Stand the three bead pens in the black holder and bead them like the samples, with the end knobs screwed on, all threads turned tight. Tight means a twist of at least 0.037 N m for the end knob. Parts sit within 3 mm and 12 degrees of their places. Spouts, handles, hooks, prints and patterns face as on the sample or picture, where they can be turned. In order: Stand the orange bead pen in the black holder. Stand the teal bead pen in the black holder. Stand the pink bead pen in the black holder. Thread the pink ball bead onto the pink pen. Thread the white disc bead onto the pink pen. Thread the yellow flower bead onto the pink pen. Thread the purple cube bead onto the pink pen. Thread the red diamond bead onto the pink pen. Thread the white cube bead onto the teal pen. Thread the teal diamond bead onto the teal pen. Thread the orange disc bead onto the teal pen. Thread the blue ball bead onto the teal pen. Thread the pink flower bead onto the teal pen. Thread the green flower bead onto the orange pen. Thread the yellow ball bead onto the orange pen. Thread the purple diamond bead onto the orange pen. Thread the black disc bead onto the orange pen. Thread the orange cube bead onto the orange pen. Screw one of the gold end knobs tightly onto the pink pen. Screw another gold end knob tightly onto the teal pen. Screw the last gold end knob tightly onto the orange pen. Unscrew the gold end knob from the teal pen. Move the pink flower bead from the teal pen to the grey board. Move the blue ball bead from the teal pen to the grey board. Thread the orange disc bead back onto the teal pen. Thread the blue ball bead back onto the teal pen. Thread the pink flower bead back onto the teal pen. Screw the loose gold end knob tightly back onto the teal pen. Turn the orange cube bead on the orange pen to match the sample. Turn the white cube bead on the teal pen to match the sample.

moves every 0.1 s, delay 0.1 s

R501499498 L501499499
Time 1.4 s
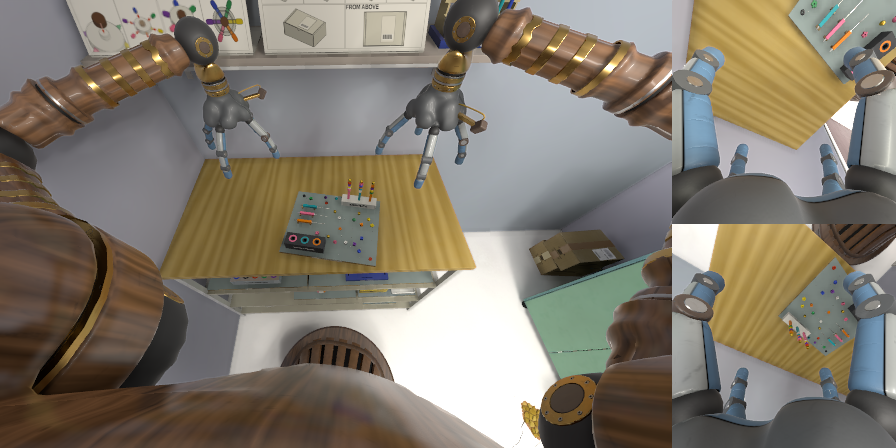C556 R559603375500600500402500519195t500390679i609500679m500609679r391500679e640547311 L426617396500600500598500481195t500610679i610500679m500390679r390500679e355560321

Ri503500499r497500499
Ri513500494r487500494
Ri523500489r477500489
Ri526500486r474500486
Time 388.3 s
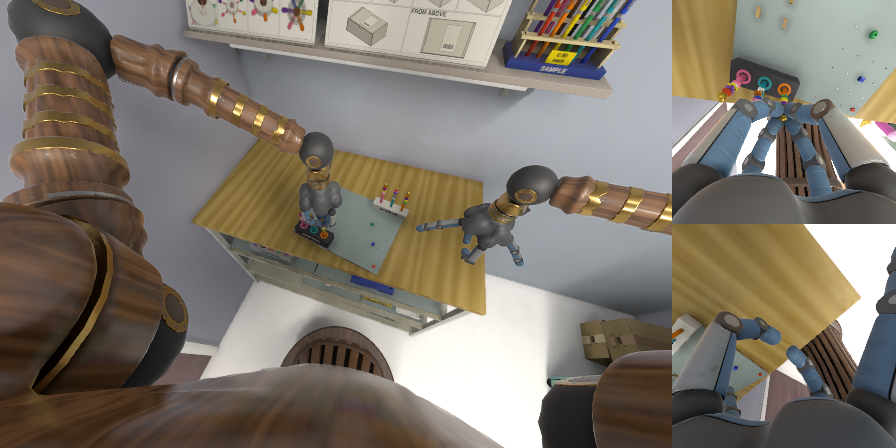C556 R602655329499600500460500408018t500481663i646500657m500519663r354500658e671554258 L490654353500600500582500558008t500513678i514501678m500485678r486500678e399532352

hold
hold
hold
hold
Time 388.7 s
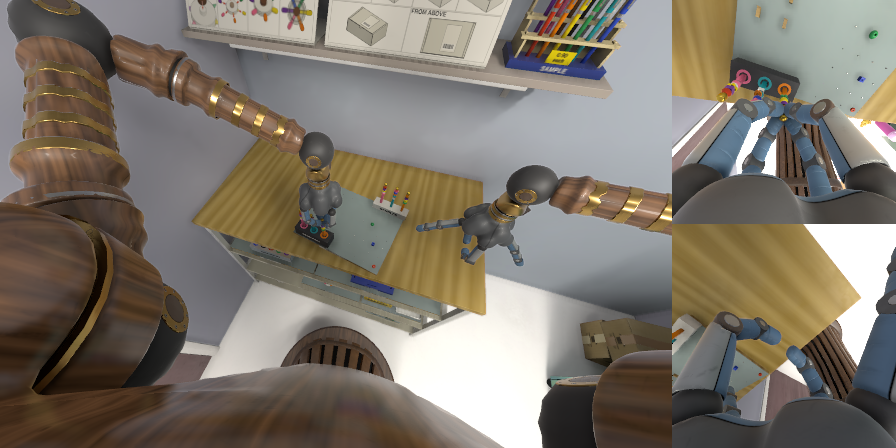C556 R602655329499600500461500408018t500481663i646500657m500519663r354500658e671554258 L490654353500600500582500558008t500513678i514501678m500485678r486500678e399532352

Lt500498499i497500499m499504498r503500499
Lt500499500i499500500m500501500r501500500
Lt500501500i501500500m500499500r499500500
Lt500502500i502500500m500498500r498500500
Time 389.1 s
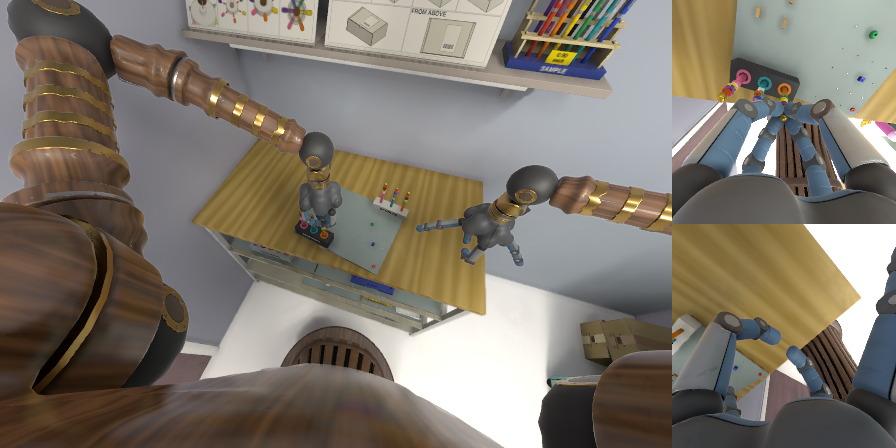C556 R602655329499600500461500408018t500481663i646500657m500519663r354500658e671554258 L490654353500600500582500558009t500514679i515500678m500484679r485500678e399532352

Lt500502499i502500499m500498499r498500499
hold
Lt500502500i501500500m500499500
Lt500502501i501500501r499500501
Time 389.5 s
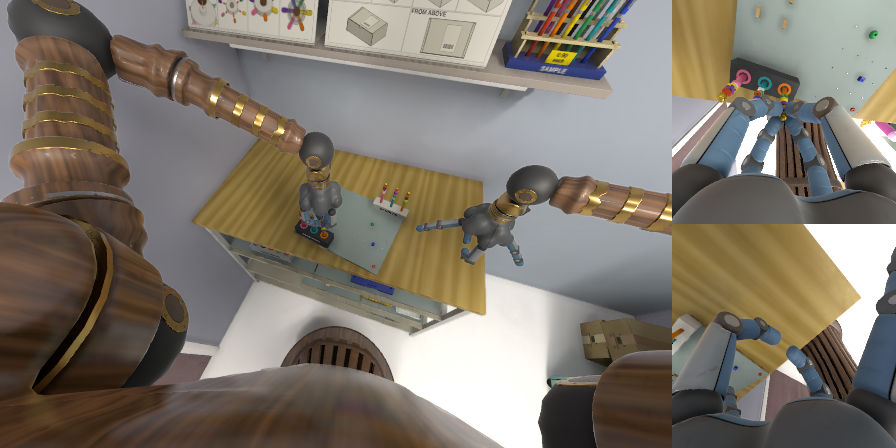C556 R602655329499600500461500408018t500481663i646500657m500519663r354500658e671554258 L490654353500600500582500558013t500516678i516500678m500483678r484500677e399532352

L499500499500490500500t500502501i502500501r498500501
L499500499500471500500t500502501e501502501
L499499499500458500500
L499499499501455500500t500501500e499501500
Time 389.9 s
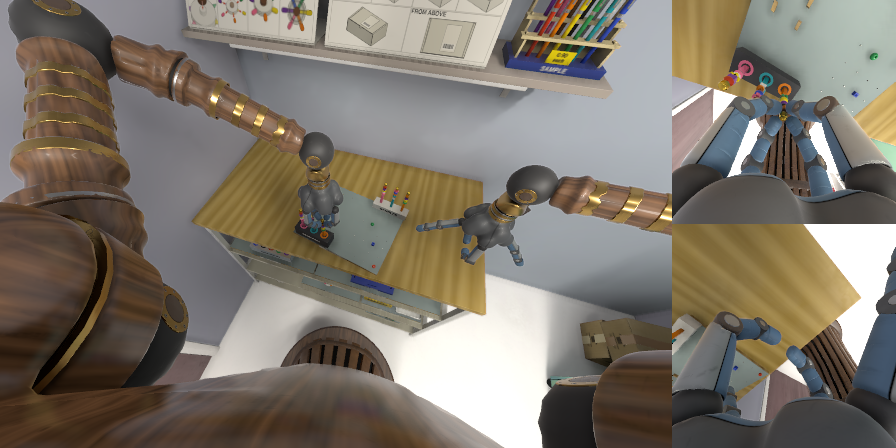C556 R602655329499600500461500408018t500481663i646500657m500519663r354500658e671554258 L490654353500600499554501584016t500518679i518500678m500482678r482500678e398532352

L499499499501454500500m500499501
L499499499500454499500e500502500
L499500499500455499500
L499500499500455500500e500503501
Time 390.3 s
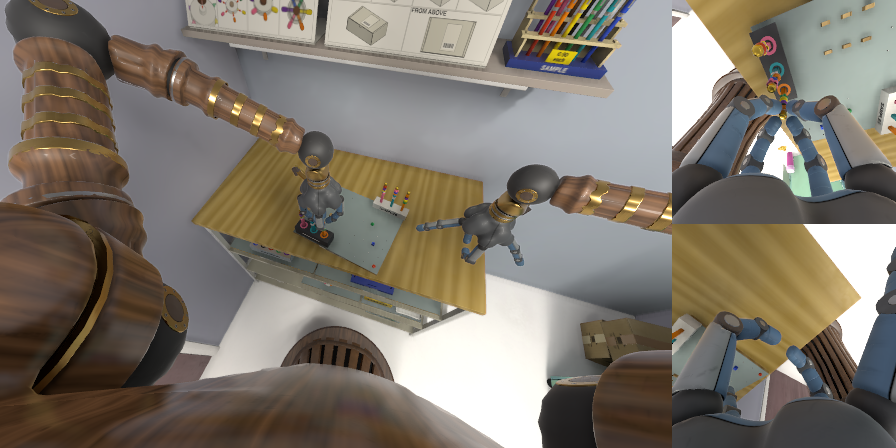C556 R602655329500600500461500408018t500481663i646500657m500519663r354500658e671554258 L490653353501600500486500599017t500518679i518500679m500481679r482500678e398532352

L499499499500454500500
L499499499500454500500e500502501
L499500499500455500500
L500499499500455500500e502503502
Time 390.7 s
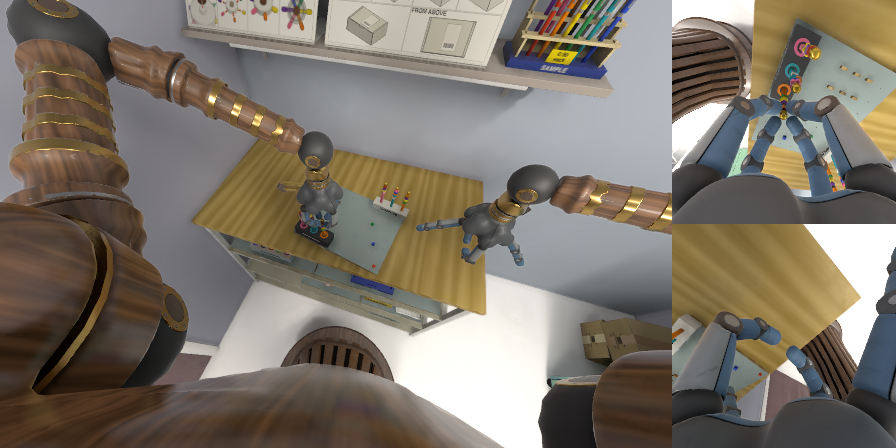C556 R602655329500600500461500408018t500481663i646500657m500519663r354500658e671554258 L490653353500600500425500566018t500518679i518500679m500481679r482500678e398533352

L499499499500455499500
L499500499500455499500e499503500
L499500499500454500500
L499499499500454500500e501502501
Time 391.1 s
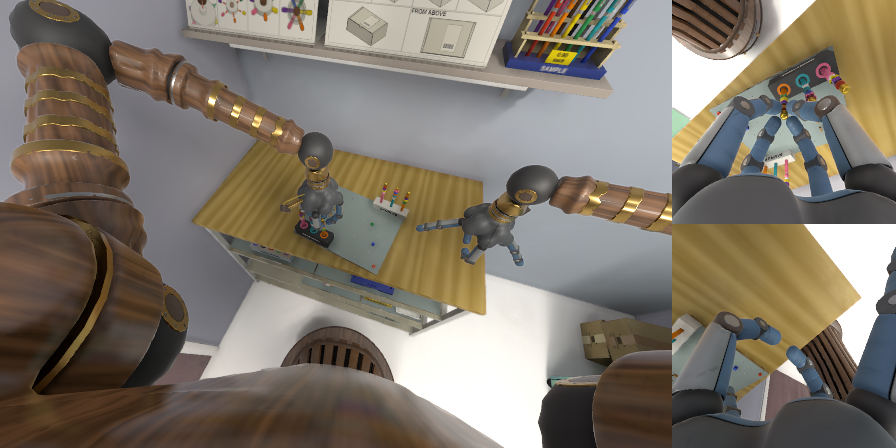C556 R602655329500600500461500408018t500481663i646500657m500519663r354500658e672554258 L490653353500600500400500501018t500518679i518500679m500481679r482500678e397534352

L499499499500455500500
L499499499500455500500e500503501
L499499499500455499500
L499499499500455499500e499503500
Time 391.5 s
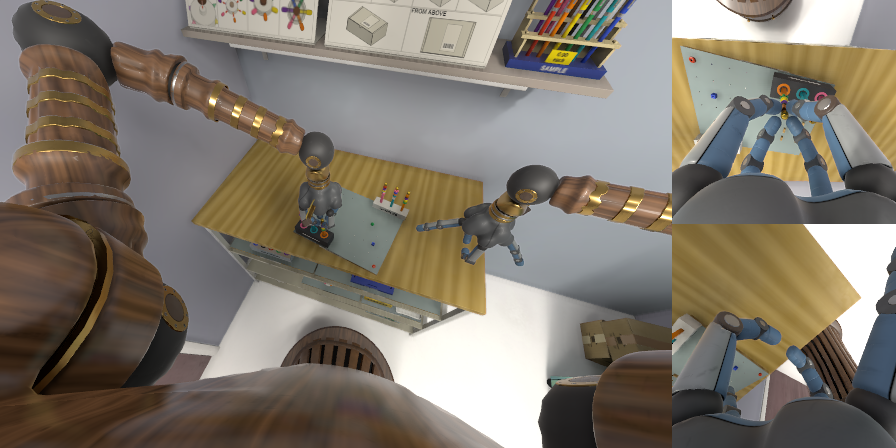C556 R602655329499600500460500408018t500481663i646500657m500519663r354500658e671554258 L490653353500600501423501436018t500518679i518500679m500481679r482500678e396535352

L499500499500454500500
L500499500500454500500e500502501
L500499499500455499500
L499499499500455500500e499504501
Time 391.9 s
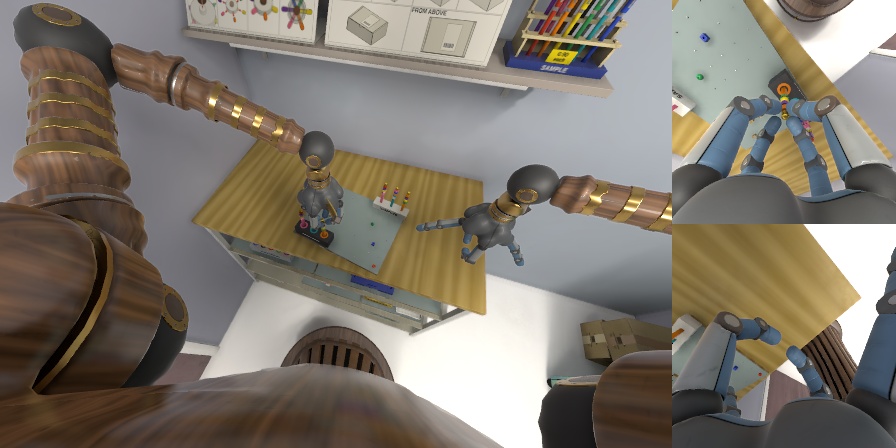C556 R602655329499600500461500408018t500481663i646500657m500519663r354500658e671554258 L490653353500600500483500401018t500518679i518500679m500481679r482500678e396536352

L498500499500455500500
L499500499500455500500e499502501
L499500499500454499500
L499499499500454500500e500504501
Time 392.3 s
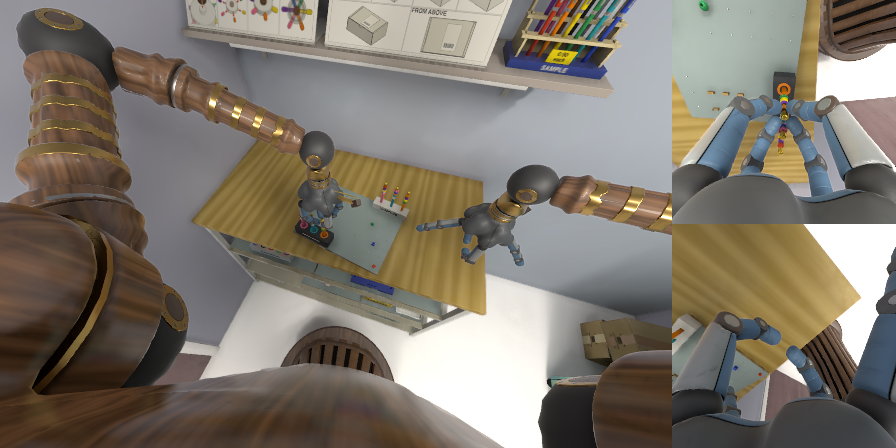C556 R602655329499600500460500408018t500481663i646500657m500519663r354500658e671554258 L490653353500600500551500414018t500518679i518500679m500481679r482500678e396537352

L499499499500455500500
L500499499500463500500e500503501
L499500499500473500500t500499500m500502499
L499499499501482500500t500495500i496500500m500506499r504500500
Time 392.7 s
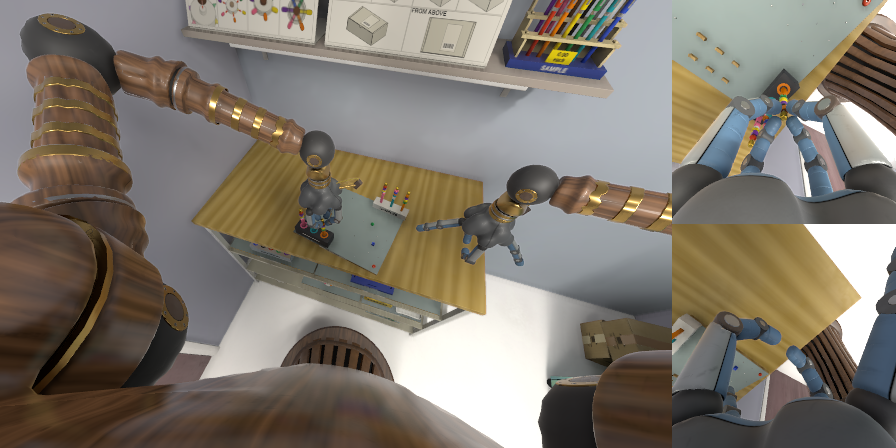C556 R602655329499600500460500408018t500481663i646500657m500519663r354500658e671554258 L490653353500600500590500456017t500518679i518500679m500481679r482500678e395538352

L499499499501491500500
L499499499500510500500t500495500i496500500m500505500e502499501
L499500499500531500500t500499500m500501500
L499500499500543500500t500497498i496500498m500505497r504500498e500497500
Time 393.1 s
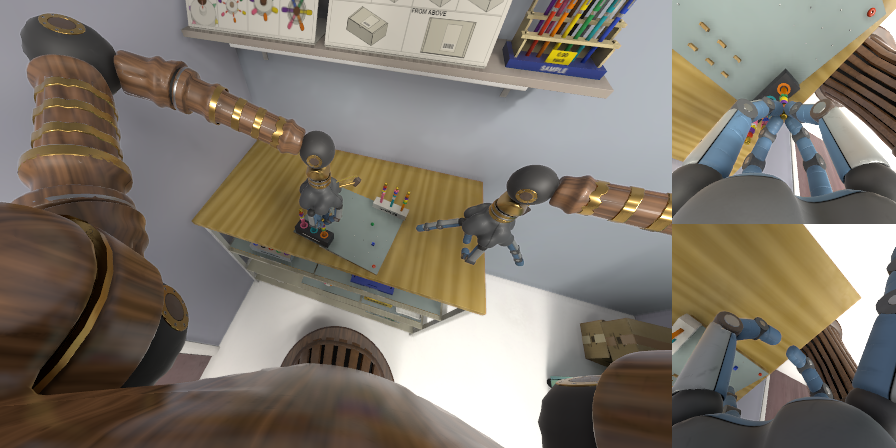C556 R602655329500600500460500408018t500481663i646500657m500519663r354500658e671554258 L490653353500600500582501443009t500514679i515500679m500485679r485500679e396538352

L499500499500546500500t500494496i492500495m500509494r508500495
L499500499500546500500e503498501
L499499499500545500500
L499499499500545500500i494500497e501497500
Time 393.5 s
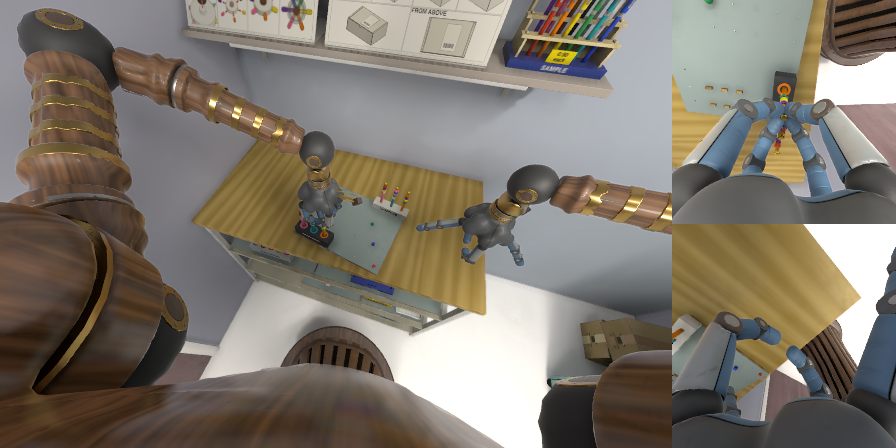C556 R602655329500600500460500408018t500481663i646500657m500519663r354500658e671554258 L490653353500600501525501403007t500513678i513500678m500486678r486500678e396537352

L499500499500546500500r506499497
L499500499500546500500e503500501
L499499499500545500500
L499499499500545500500e501498500
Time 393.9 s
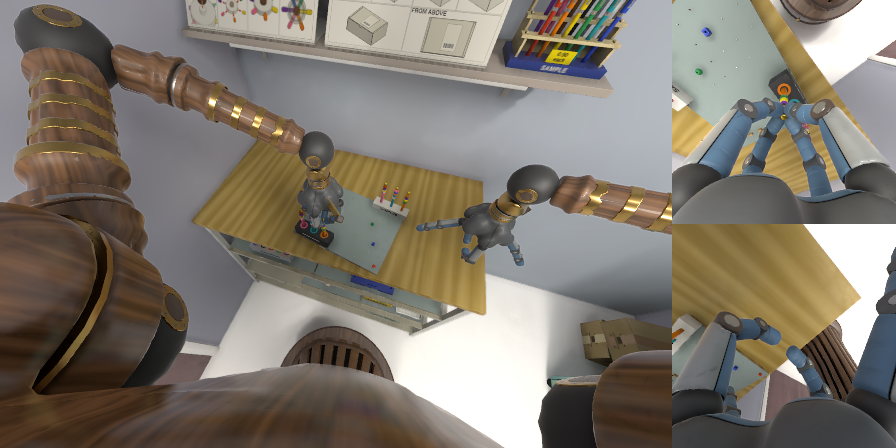C556 R602655329500600500460500408018t500481663i646500657m500519663r354500658e671554258 L490653353500600500456501410007t500513678i513500678m500486678r486500678e396536352

L499500499500545500500
L499500500500545500500e503498501
L499499500500546500500
L499499499500546500500e503499501
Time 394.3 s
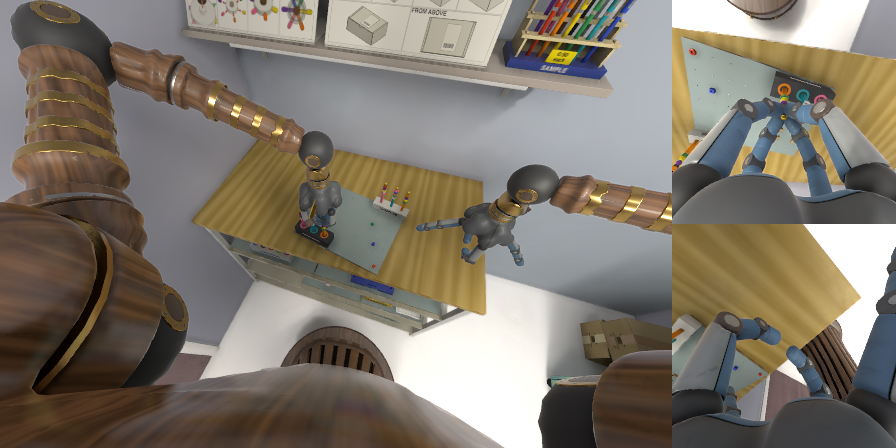C556 R602655329500600500460500408018t500481663i646500657m500519663r354500658e671554258 L490653353501600500408501460007t500513678i513500678m500486678r486500678e397534352

L499500499501545500500
L499499499501545500500e504500501
L499499499500545500500
L499500499500545500500e504500501
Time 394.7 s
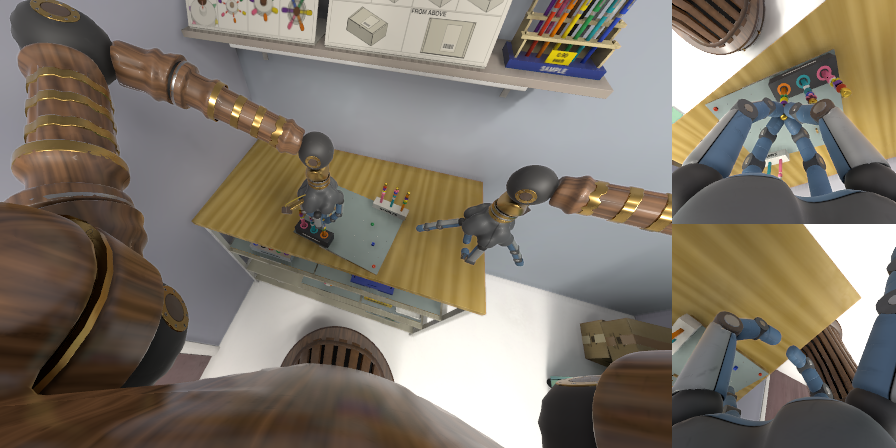C556 R602655329499600500461500408018t500481663i646500657m500519663r354500658e671554258 L490653353501600500404501529007t500513678i513500678m500486678r486500678e397534352

L499500499500546500500
L499499499500546500500e502499500
L499499499500545500500
L499499499501545500500m502508496e503499501
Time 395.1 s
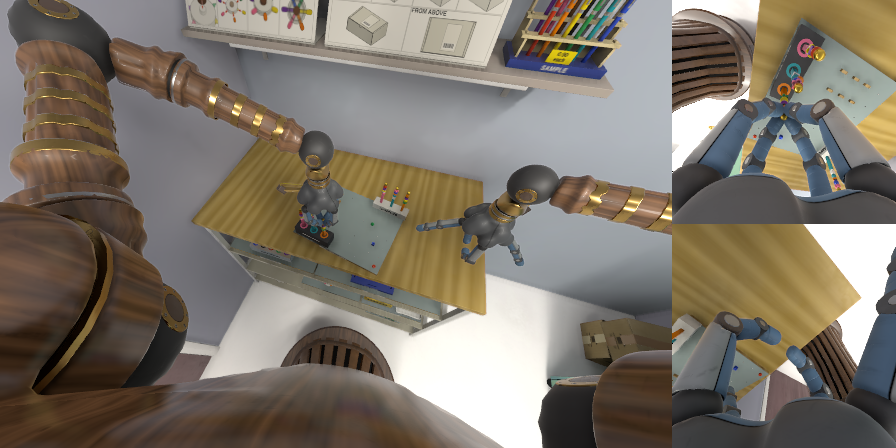C556 R602655329500600500461500408018t500481663i646500657m500519663r354500658e671554258 L490653353500600500446501584007t500513678i513500678m500486678r486500678e398533352

L499500499501545500500
L499500499500546500500e502499501
L499500499500546500500
L499499499500545500500e501498500
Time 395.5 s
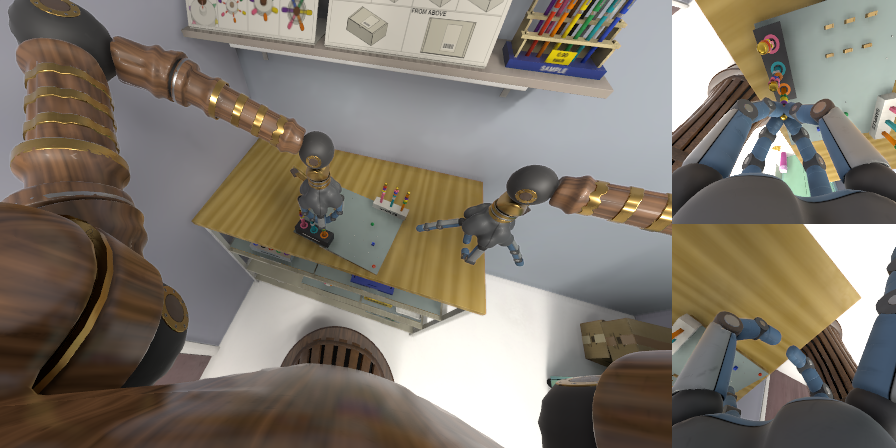C556 R602655329499600500460500408018t500481663i646500657m500519663r354500658e671554258 L490653353500600500514500599007t500513678i514500678m501486678r486500678e398532352

L499499499500545500500
L499499499500545500500e501500501
L499499499500545500500
L498500499500532500500
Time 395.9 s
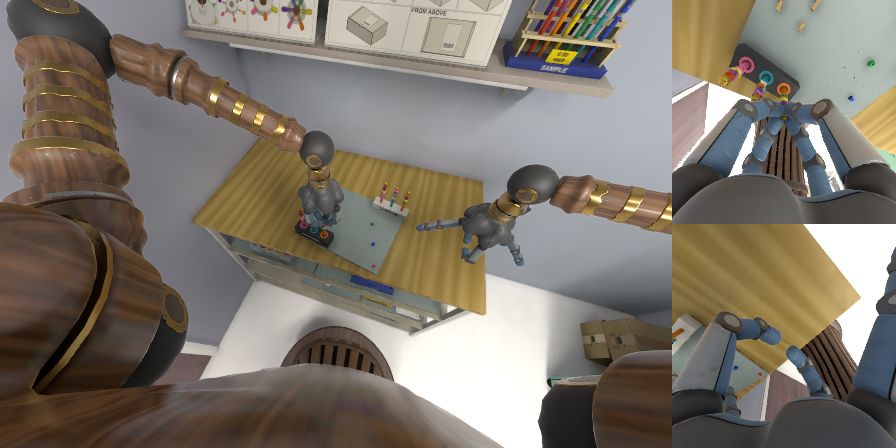C556 R602655329500600500461500408018t500481663i646500657m500519663r354500658e671554258 L490653353500600500575500566007t500513678i514500678m501486678r486500678e399532352

Le500499500
hold
L499499499501500500500t500497498i497500498m500506497r503500498
hold
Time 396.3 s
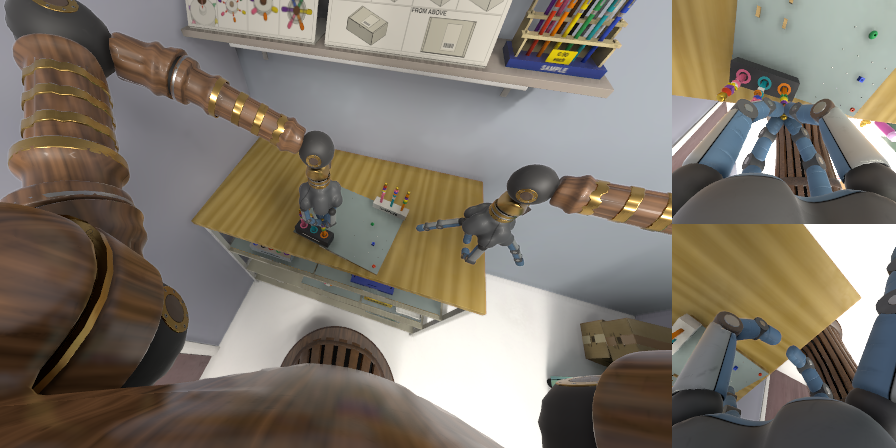C556 R602655329500600500461500408018t500481663i646500657m500519663r354500658e671554258 L490653353500600500582500558007t500513678i514500678m501486678r486500678e399531352

hold
Lm500505497r503500499
hold
hold
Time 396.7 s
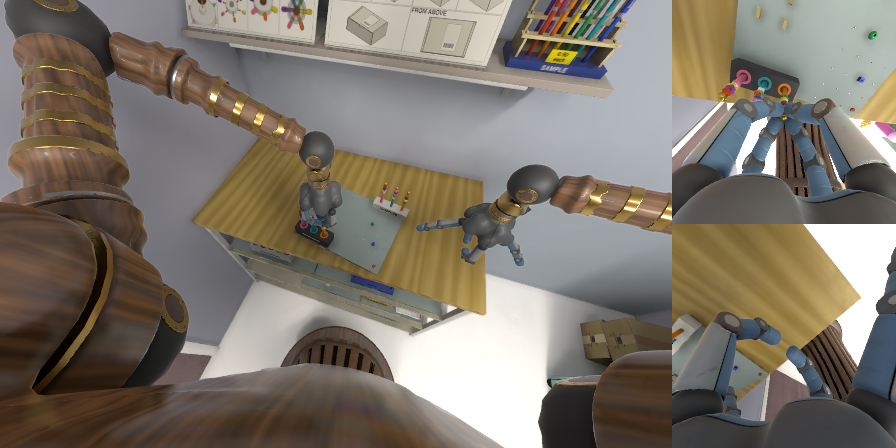C556 R602655329500600500461500408018t500481663i646500657m500519663r354500658e671554258 L490653353500600500582500558008t500514678i514500678m500486678r486500678e399531352

hold
hold
hold
hold
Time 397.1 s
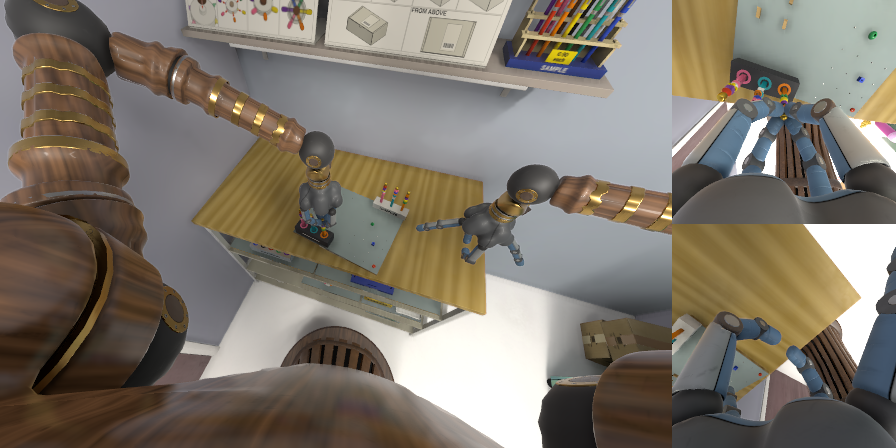C556 R602655329499600500461500408018t500481663i646500657m500519663r354500658e671554258 L490653353500600500582500558008t500514678i514500678m500486678r486500678e399531352

hold
hold
hold
hold
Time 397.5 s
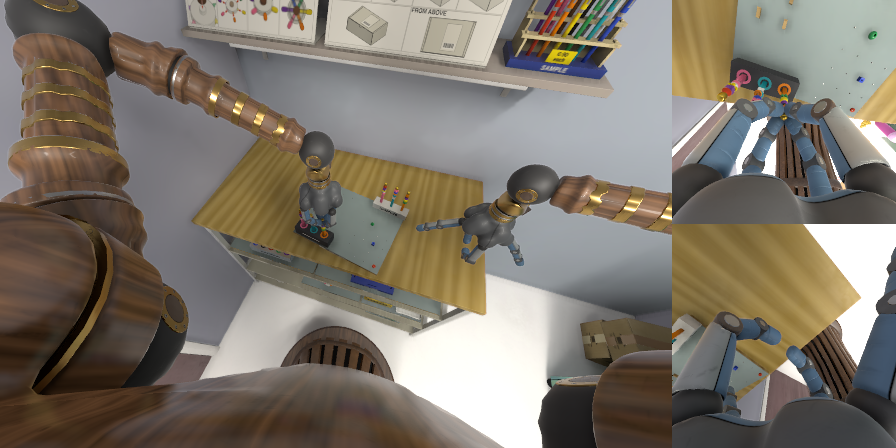C556 R602655329499600500461500408018t500481663i646500657m500519663r354500658e671554258 L490653353500600500582500558008t500514678i514500678m500486678r486500678e399531352

hold
hold
hold
hold
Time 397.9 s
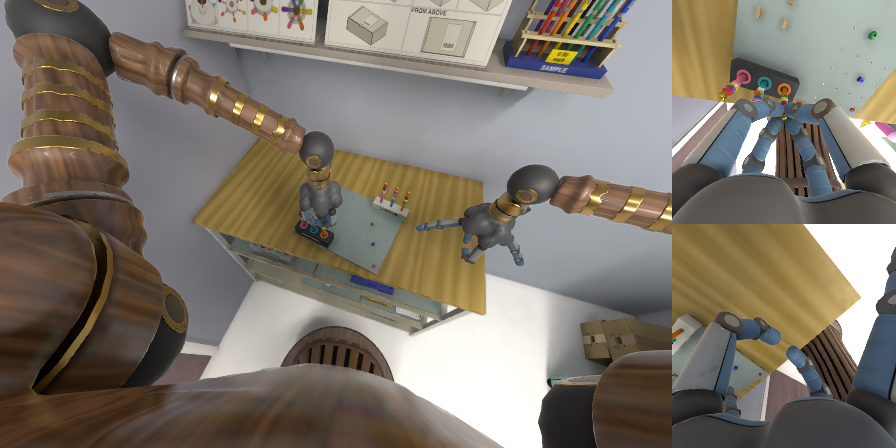C556 R602655329499600500461500408018t500481663i646500657m500519663r354500658e671554258 L490653353500600500582500558008t500514678i514500678m500486678r486500678e399531352

hold
hold
hold
Lt500498499i499500500m500503499r502500499
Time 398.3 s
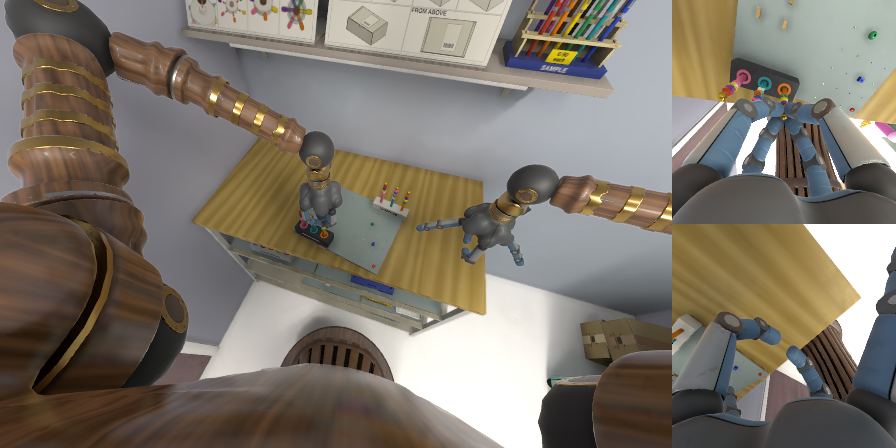C556 R602655329499600500460500408018t500481663i646500657m500519663r354500658e671554258 L490653353500600500582500558008t500514678i514500678m500486678r486500678e399531352

Lt500499500m500501500r501500500
Lt500501500i501500500m500499500r499500500
Lt500502500i501500500m500499500r498500500
Li502500499m500498499r498500499
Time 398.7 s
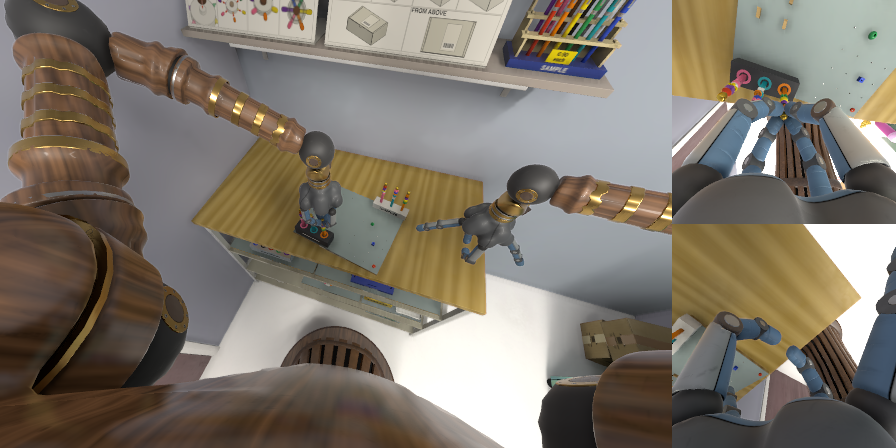C556 R602655329499600500461500408018t500481663i646500657m500519663r354500658e671554258 L490653353500600500582500558011t500515679i515500678m500485678r485500678e399531352

Lt500502500r498500500
Li501500500r499500500
Lt500502500i502500501m500499501r499500501
L499499499500493500500m500499501r499500501
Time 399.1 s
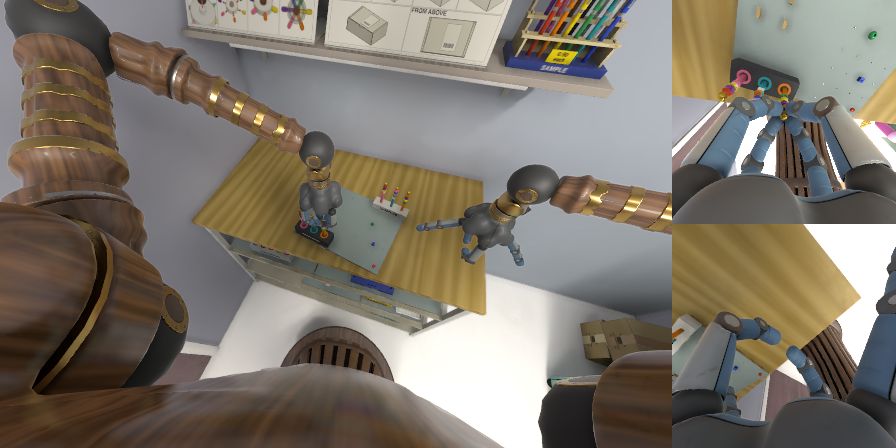C556 R602655329499600500461500408018t500481663i646500657m500519663r354500658e671554258 L490653353500600500582500558014t500517678i517500678m500483678r483500678e399531352

L499500499500475500500m500499501r499500501
L499500500500460500500r499500500e499502501
L499499500500455500500m500499500
L500499499500454500500e500502501
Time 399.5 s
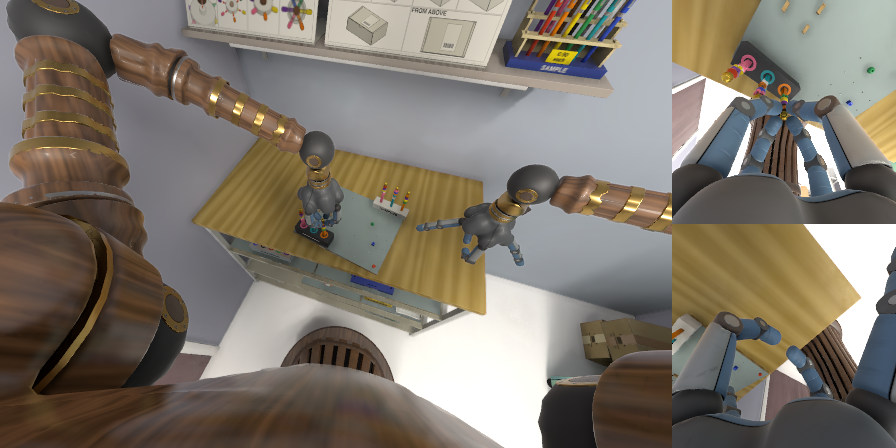C556 R602655329500600500461500408018t500481663i646500657m500519663r354500658e671554258 L490653353500600500541500591016t500518678i517500678m500482679r482500679e399532352

L499500499500454500500
L499500499500455500500e500502501
L499500499500455500500
L499499499500455500500e501501501
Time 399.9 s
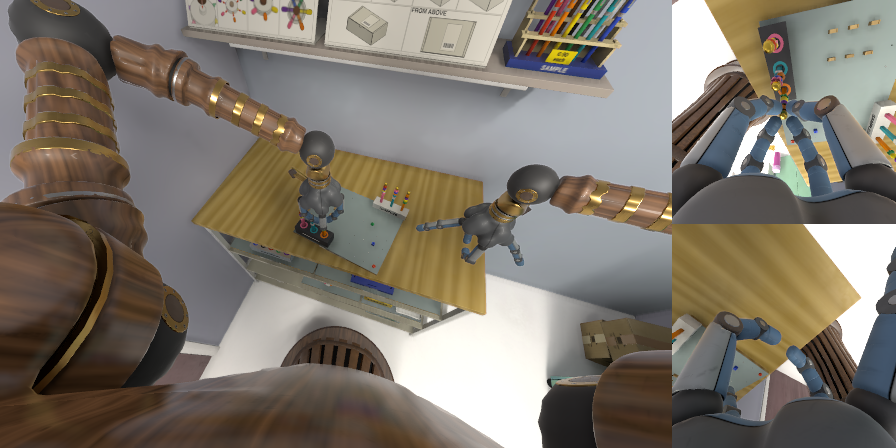C556 R602655329500600500461500408018t500481663i646500657m500519663r354500658e671554258 L490653353500600499472501596016t500518678i517500678m500482678r482500679e398533352

L499499499500455500500
L499499499500455500500e500502500
L499500499500454500500
L499500499500454500500e501502501
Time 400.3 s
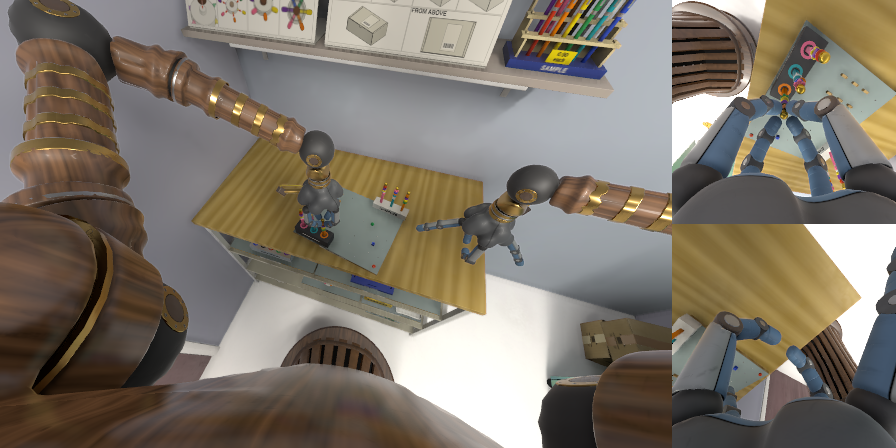C556 R602655329499600500461500408018t500481663i646500657m500519663r354500658e671554258 L490653353500600499416500555016t500518678i517500678m500482678r482500679e398533352

L499500500500455500500
L499499500500455500500e502503501
L499499499500455500500
L499499499500455500500e500501500
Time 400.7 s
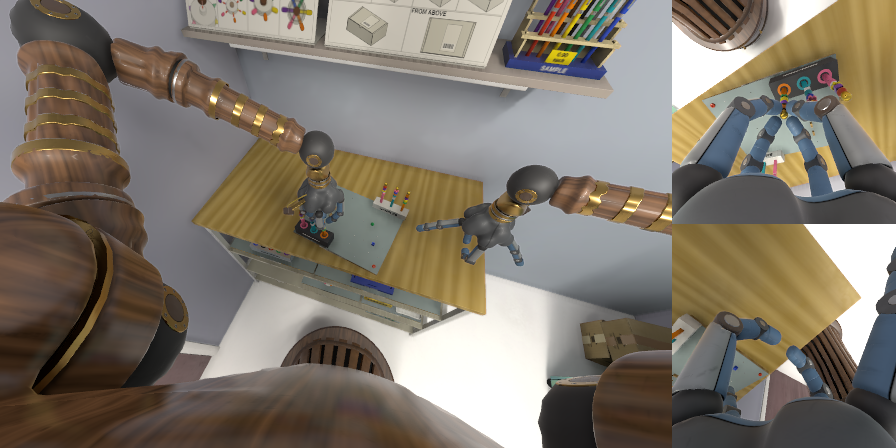C556 R602655329499600500460500408018t500481663i646500657m500519663r354500658e671554258 L490653353500600499401500488016t500518678i517500678m500482678r482500679e398533352

L499500499499454500500
L499500499499454500500e501503501
L499500499500455500500
L499499499501455500500e499500500
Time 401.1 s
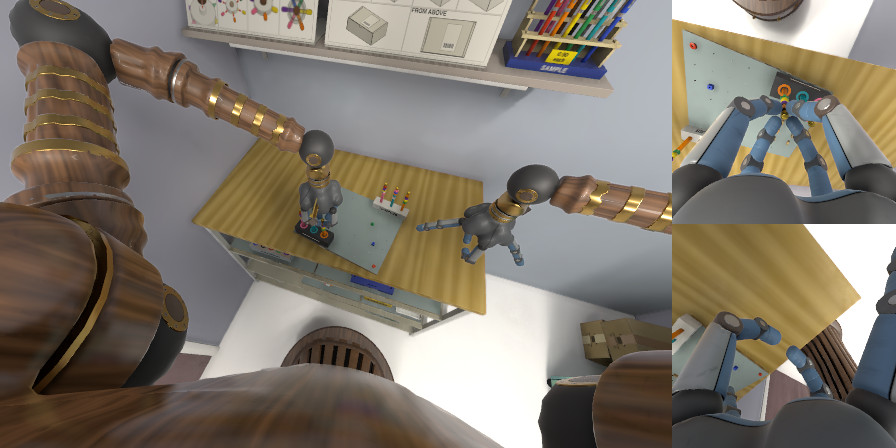C556 R602655329500600500461500408018t500481663i646500657m500519663r354500658e671554258 L490653353500600499433499426016t500518678i517500678m500482678r482500679e397534352

L499499499500455500500
L499499499500455500500e501503501
L499500499500454500500e500501501
L499500499500455500500
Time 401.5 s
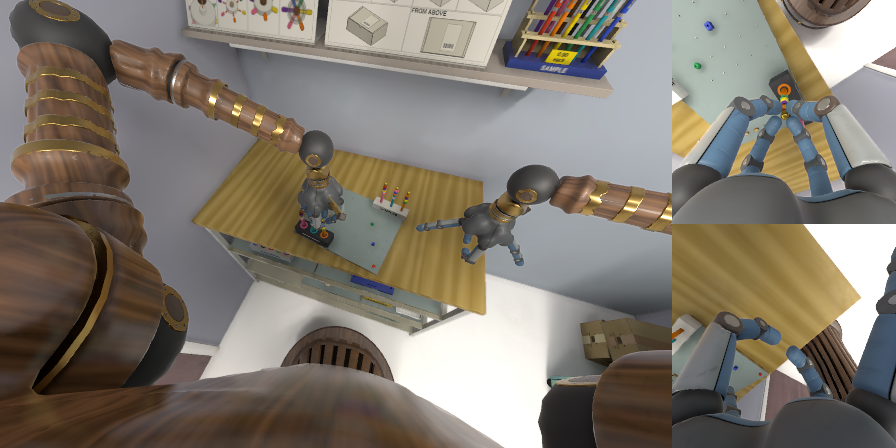C556 R602655329500600500460500408018t500481663i646500657m500519663r354500658e671554258 L490653353501600499497499400016t500518678i517500678m500482678r482500679e397534352

L499500499500455500500e498502500
L499499499500454500500
L499499498500455500500e500502501
L499499498500455500500
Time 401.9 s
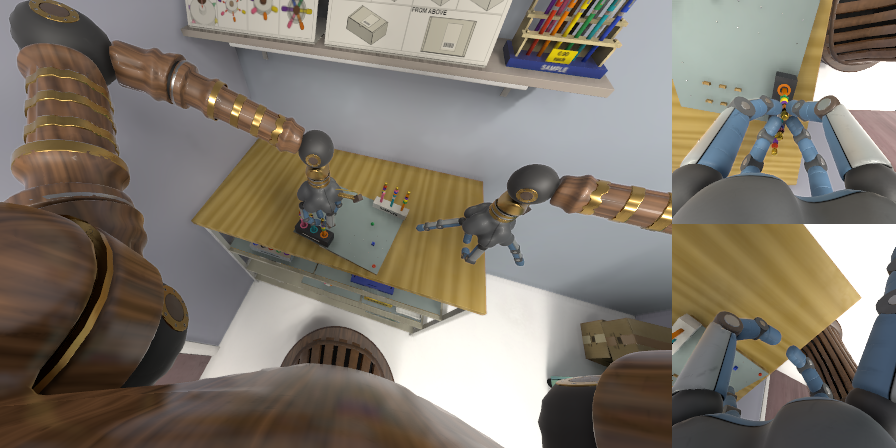C556 R602655329500600500461500408018t500481663i646500657m500519663r354500658e671554258 L490653353501600500563499422016t500518678i517500678m500482678r482500679e397534352

L499500499500460500500e500502501
L499500500500470500500
L499499499500481500500t500496500i496500500m500504500r504500500
L499499499500489500500
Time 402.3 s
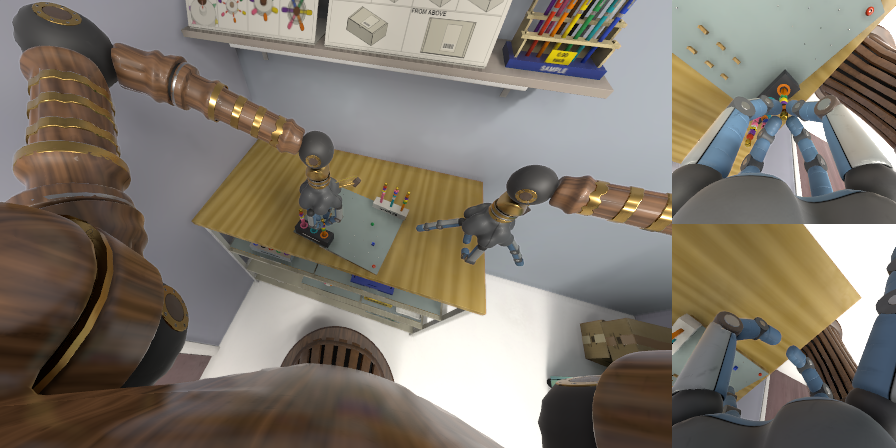C556 R602655329499600500460500408018t500481663i646500657m500519663r354500658e671554258 L490653353501600499592499460015t500517678i517500678m500482679r482500679e396535352

L499499499501505500500t500496500i496500500m500504500r504500500
L499500499501528500500i499500500e503498501
L499500499500542500500t500498499i496500498m500504498r504500498
L499499499500545500500t500495497i492500495m500508495r508500495e500498500
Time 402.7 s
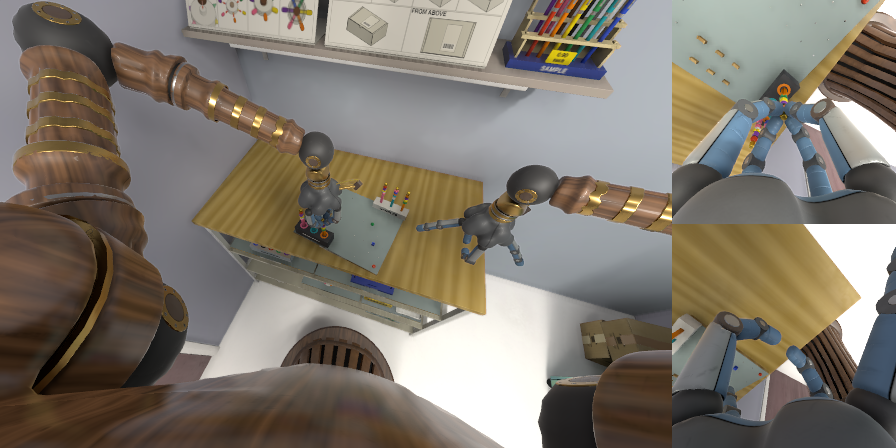C556 R602655329500600500461500408018t500481663i646500657m500519663r354500658e671554258 L490653353500600500573500432010t500514679i514500679m500485679r485500679e397535352

L499500499500545499500
L499500499500546500500e501501501
L499499499500546500500e503499501
L499499499500545500500
